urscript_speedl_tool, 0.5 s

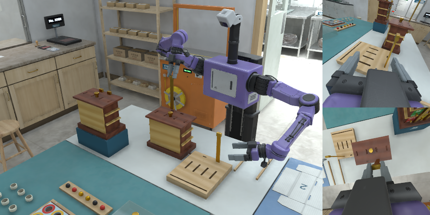R 41 585 1582, -22 93 -28, -79 0 61, 25. L 321 847 1214, -90 24 37, 38 1 93, 94. Base. Camera 1009, -1 44 90, 100 3 0

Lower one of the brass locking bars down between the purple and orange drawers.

speedl(in_tool([-0.011, 0.001, 0.028, 0.01, 0.00, -0.02]), a=5) # right
rq_move(255) # right
speedl(in_tool([0.000, 0.000, 0.000, 0.00, 0.00, 0.00]), a=5) # left
rq_move(0) # left
set_base([0.000, 0.000, 0.000])
